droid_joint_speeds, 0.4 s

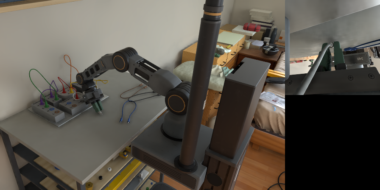R joints 0 67 62 7 91 8, 528 24 27, -63 12 -77, -19 -98 0, 10. Torso joints 518. Base. Camera -283 806 772, 48 -72 -50, -82 -58 4

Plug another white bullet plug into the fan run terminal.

[-0.01, -0.26, 0.19, -0.04, -0.05, 0.06, 1.00, 0.000, 0.000, 0.000, 0.000]
